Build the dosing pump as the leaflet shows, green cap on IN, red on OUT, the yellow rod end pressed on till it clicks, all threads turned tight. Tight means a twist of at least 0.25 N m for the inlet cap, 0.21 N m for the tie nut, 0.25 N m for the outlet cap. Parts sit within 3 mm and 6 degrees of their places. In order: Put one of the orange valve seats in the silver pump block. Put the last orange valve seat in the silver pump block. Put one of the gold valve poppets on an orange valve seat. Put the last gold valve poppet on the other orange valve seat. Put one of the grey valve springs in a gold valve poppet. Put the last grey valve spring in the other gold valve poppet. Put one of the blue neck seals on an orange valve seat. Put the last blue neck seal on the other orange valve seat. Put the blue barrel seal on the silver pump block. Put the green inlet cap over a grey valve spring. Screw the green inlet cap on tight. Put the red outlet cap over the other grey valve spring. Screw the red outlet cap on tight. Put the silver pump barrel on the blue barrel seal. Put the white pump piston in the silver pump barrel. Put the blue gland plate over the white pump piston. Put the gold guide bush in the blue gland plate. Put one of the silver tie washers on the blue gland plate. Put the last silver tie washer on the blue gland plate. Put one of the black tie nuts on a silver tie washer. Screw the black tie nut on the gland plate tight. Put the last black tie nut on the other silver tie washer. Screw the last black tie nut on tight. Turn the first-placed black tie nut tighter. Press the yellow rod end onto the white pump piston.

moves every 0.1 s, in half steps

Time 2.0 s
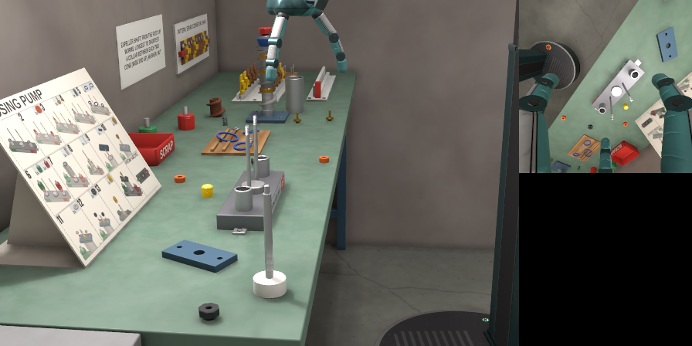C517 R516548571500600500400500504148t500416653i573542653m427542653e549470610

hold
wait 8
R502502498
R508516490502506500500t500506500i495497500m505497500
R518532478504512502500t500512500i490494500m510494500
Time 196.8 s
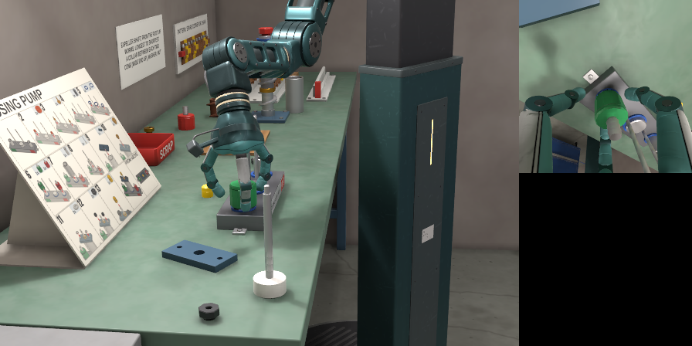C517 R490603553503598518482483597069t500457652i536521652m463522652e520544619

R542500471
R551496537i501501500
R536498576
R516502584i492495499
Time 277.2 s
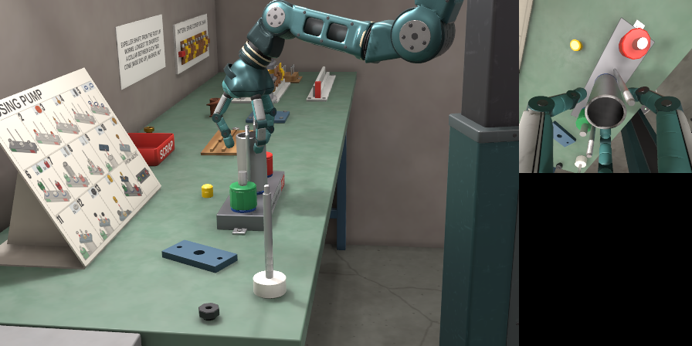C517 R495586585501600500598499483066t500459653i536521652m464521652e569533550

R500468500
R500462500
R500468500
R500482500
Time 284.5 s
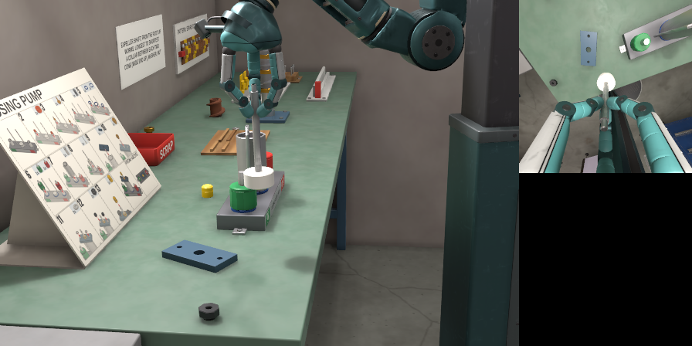C517 R498555524502600502589498546006t500488652i509505652m490506652e567533535

R488454599505530497500
R489458600505530497500
R493462600502530498500
R497464603502530498500
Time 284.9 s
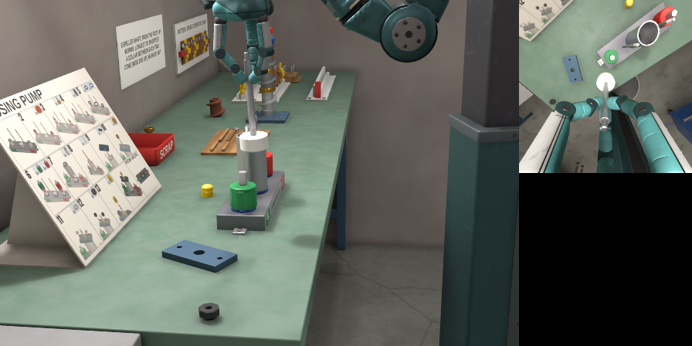C517 R495546546504600503597495524006t500488652i509505652m490506652e560530541

R499468603502530500500
R501472603502530500500
R501478605502530502500
R503488604499528504500
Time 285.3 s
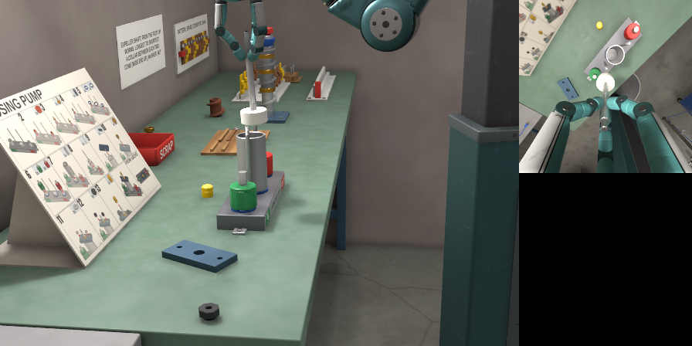C517 R495540569504600502600496501006t500488652i509505652m490506652e555527551

R503504591499526506500t500515492i483490489m518489488
R502522569499522506500
R502536543499516504500
R501540518499510504500
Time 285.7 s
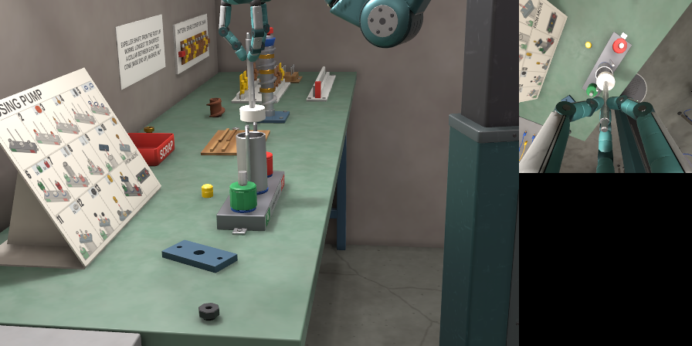C517 R496544584501600500599499485006t500488652i509505652m490506652e558527556

R501530504500506502500
R502514498
hold
hold
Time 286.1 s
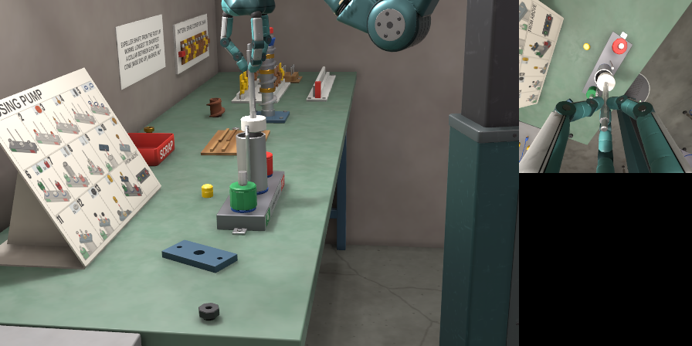C517 R496548585500600500598500482006t500488652i509505652m490506652e560528555

R494498501
R488498500
R490498499
hold
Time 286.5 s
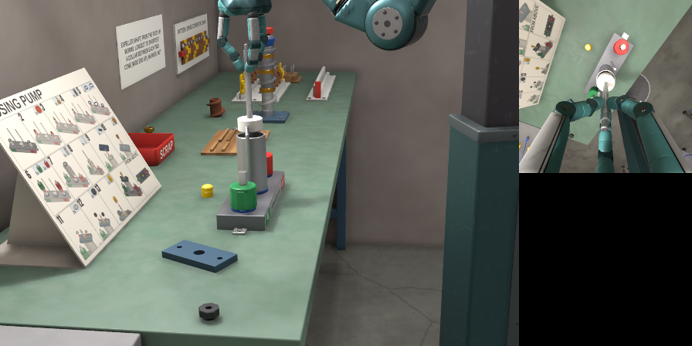C517 R494548585500600500598499483006t500488652i509505652m490506652e559528555

hold
hold
hold
R504502503499500504500
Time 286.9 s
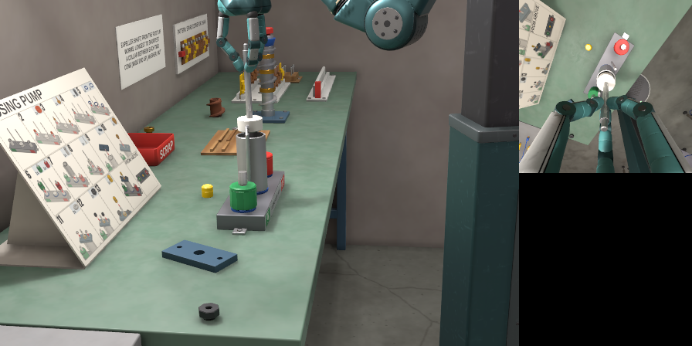C517 R494548585500600500598500483006t500488652i509505652m490506652e559528555

R505502505497500504500
R504502503
R502502500
R500508500
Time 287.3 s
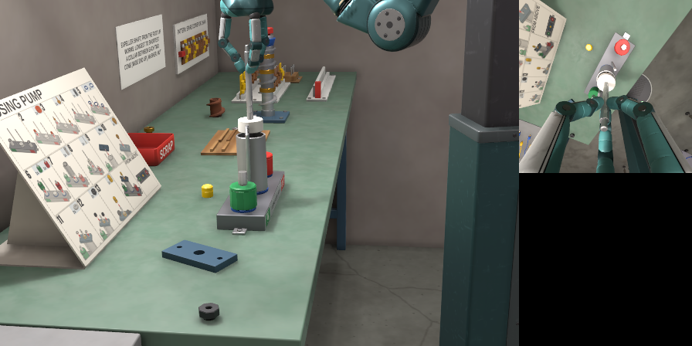C517 R495549586499600499598501483006t500488652i509505652m490506652e560528555

R500514500
R502524500
R502534500
R500546500500500502500m518488488
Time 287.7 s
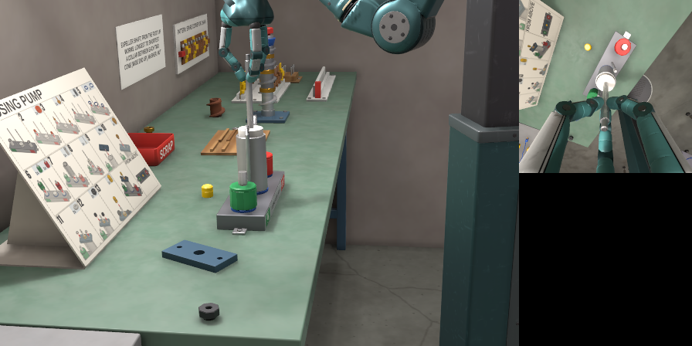C517 R495554586499600499598501483006t500488652i509505652m490506652e562530554

R500556500
R502562498
R500562498i484490490m518488488
R500562500i484490490m518488488
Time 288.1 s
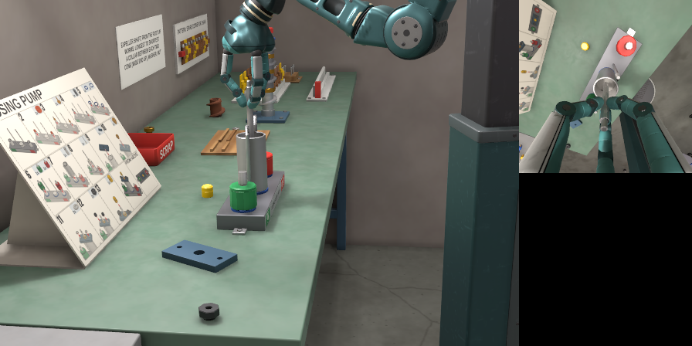C517 R495567585498600498598501483006t500488652i509505652m490506652e567532552

R500558500i484490490m518488488
R500544500t500515491i483490489m518488487
R500528500m518488488
R502516500m518488488
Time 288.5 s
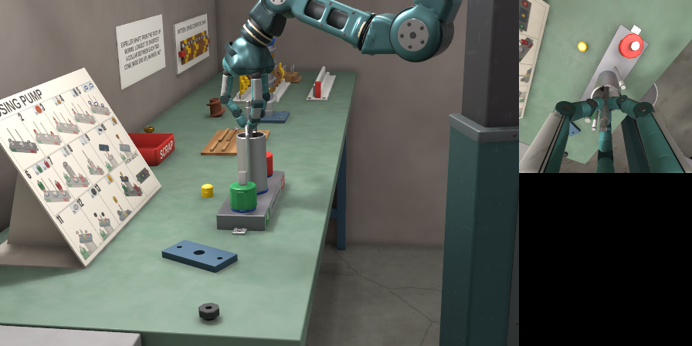C517 R495576586497600499598502483006t500488652i509505652m490506652e569532550

R504514499i484490490m518488488
R500506500i484490490m518488488
R498498502t500515492i484490490m518488488
R500498502i484490490m518488488
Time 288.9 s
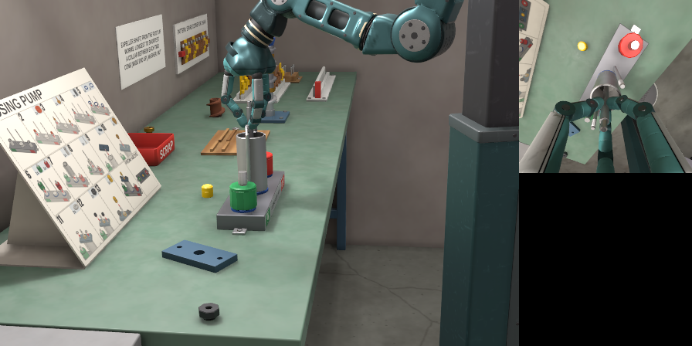C517 R495576585498600499598502483006t500488652i509505652m490506652e569533550

Ri484490490m518488488
Ri484490490m518488488
Ri484490490m518488488
Rt500512494i488492492m513491491
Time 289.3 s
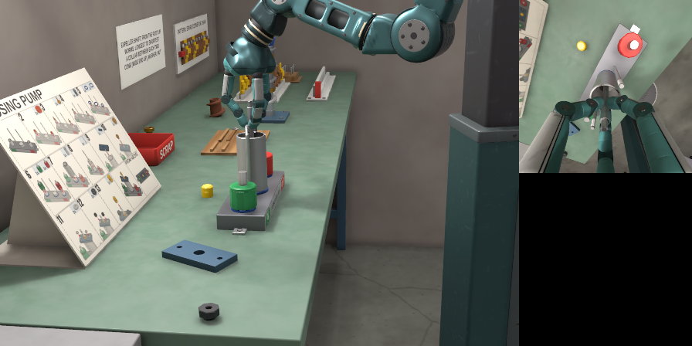C517 R495576585498600499598502483006t500488652i509505652m490506652e569533550

Rt500504499i496497498m505497498
Rt500499500i501500500m499500500
Rt500499500
Rt500498499i501501499m499501499
Rt500498499i502501499m498501499
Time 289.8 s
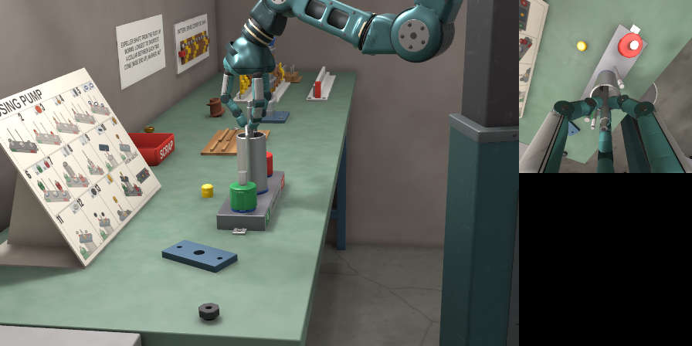C517 R495576585498600499598502483010t500486652i511506652m488507653e569533550

Rt500494500i506503500m495503500
Rm494503500
Ri505503501
Rm498501500
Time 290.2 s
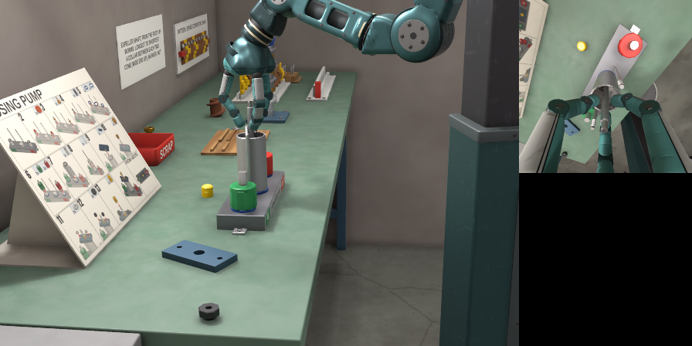C517 R495576586498600499598502483022t500480652i516509652m483510652e569533550

hold
hold
R500482500t500494500i505503500m495503500
R500462500t500488500i510506500m490506500
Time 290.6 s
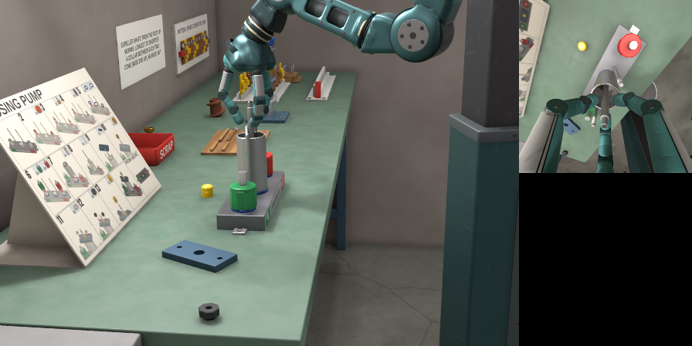C517 R495573586498600499598502483029t500477652i520511652m480511652e569533550

R500442500t500484500i514508500m486508500
R498434498t500483500i516509500m484509500
R496446489500498500500t500483500i516509500m484509500
R492464475500494498500
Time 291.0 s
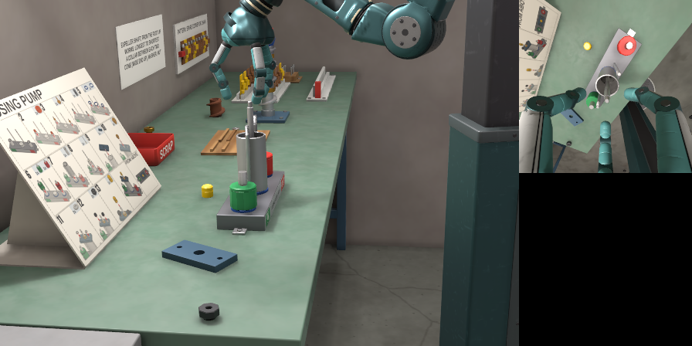C517 R495561584498600499599502484070t500456652i537522653m463522652e566531552

R484482445502488498500
R477496420502482500500
R476510403502480500500
R475520397502480500500
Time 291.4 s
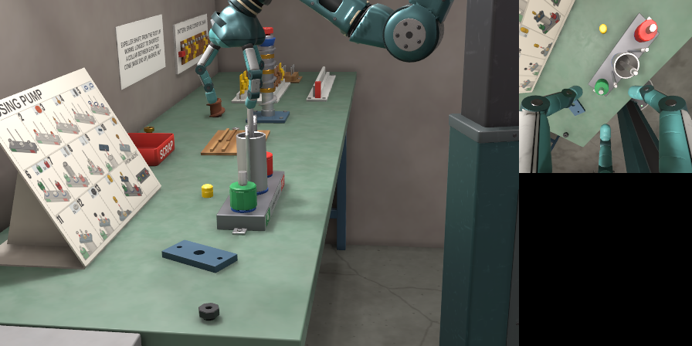C517 R489561566498600501600502497079t500452652i541524652m459524652e565532547

R476536400500480500500
R480550404498478502500
R482562413498478502500
R484572419500478500500
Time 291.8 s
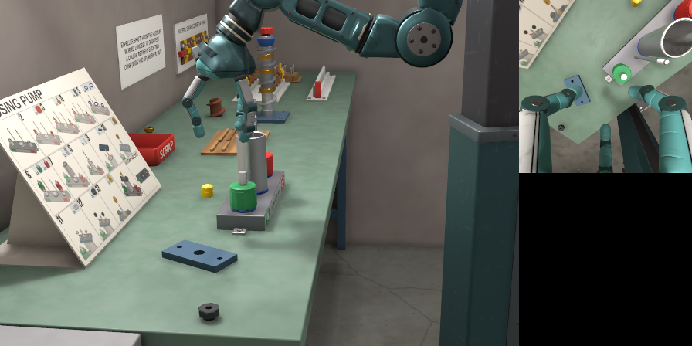C517 R485573546498600500599502513079t500452652i541524652m459524652e567533540

R483576425500480500500
R482578427498480500500
R480580428498478500500
R478580430500478500500
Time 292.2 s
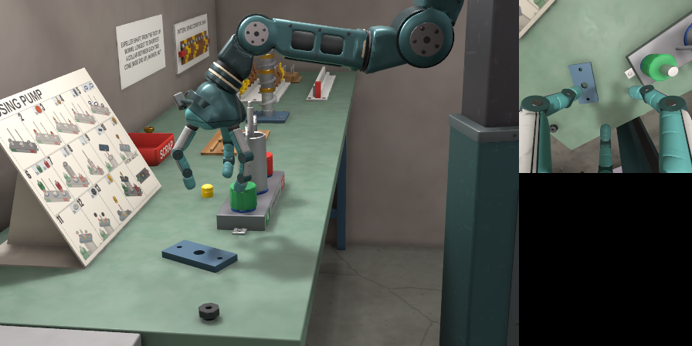C517 R481590530499600500596500529079t500452652i541524652m459524652e565533536

R478578432500480500500
R479572436498482500500
R483556451498488500500
R489536468500494500500
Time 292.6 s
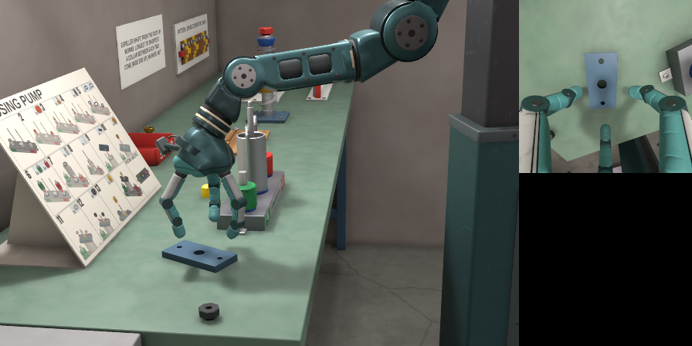C517 R477604518501600500592499539079t500452652i541524652m459524652e557529532

R494518485
hold
hold
hold
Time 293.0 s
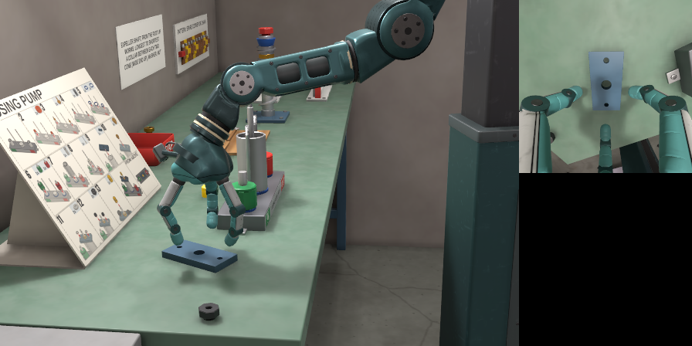C517 R477605517500600500592500540079t500452652i541524652m459524652e555528532

R502512500
R504524499
R504534499
R504538501
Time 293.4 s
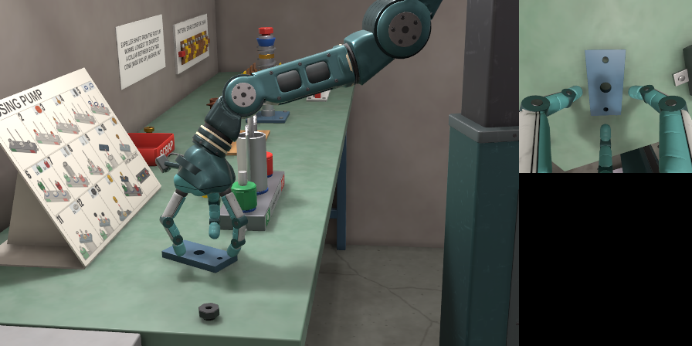C517 R477611517501600500592499540079t500452652i541524652m459524652e554528531

R502530500
R502520500
R500510500
hold
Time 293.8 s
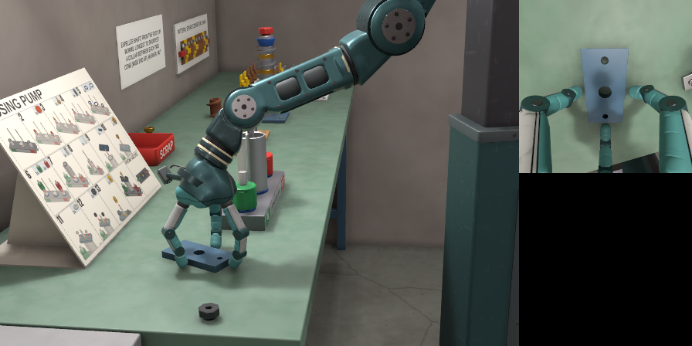C517 R478615517500600500592500540079t500452652i541524652m459524652e552527531

hold
hold
Rt500505500i496498500m504498500
hold
Rt500505500i496498500m504498500
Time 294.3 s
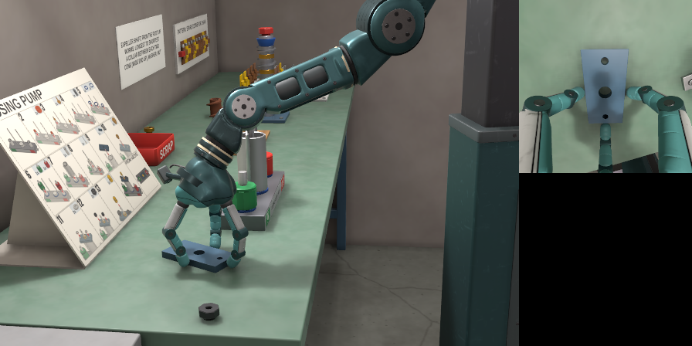C517 R478615517500600500592500540072t500456652i538522652m462522652e552527531

Rt500505500i496498500m504498500
Rt500505500i496498500m504498500
Rt500499500i496498500m504498500
Rt500501500i499499500m501499500
Rt500508498i490494498m509495498
Rt500516496i482490495m517490495
Rt500520494i477487491m522487492
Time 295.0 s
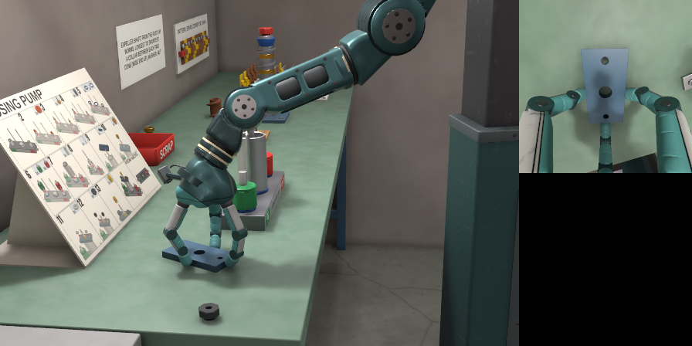C517 R478615517500600500592500540063t500460652i535520652m466520652e552527531

Ri478487492
R500500500t500518495i478487492m518489494
Ri478487492m517490494
Ri478486492
hold
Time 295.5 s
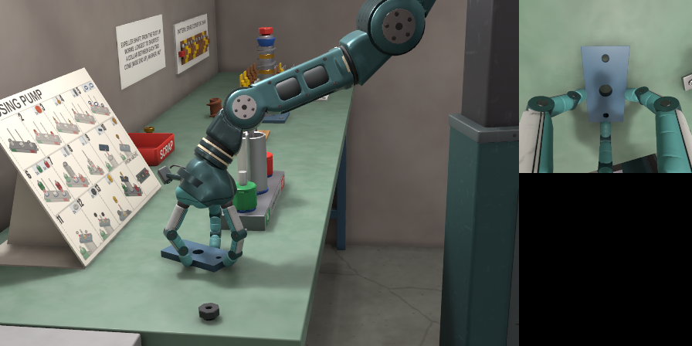C517 R478615517500600500592500540060t500461652i535520652m468518651e552527531

R500492500
R500478500500496502500i478486492
R501470504499482504500i478486492
R504474513499462504500i478485492
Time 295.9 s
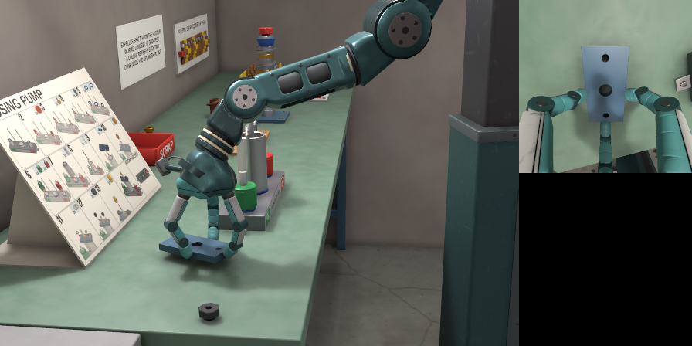C517 R478611517499600500588501548060t500461652i535520652m469518651e555528532

R505478519499448506500i479485492
R505480521499440508500i479485492
R505482521499436508500i479485492
R503480521501436508500i479485492
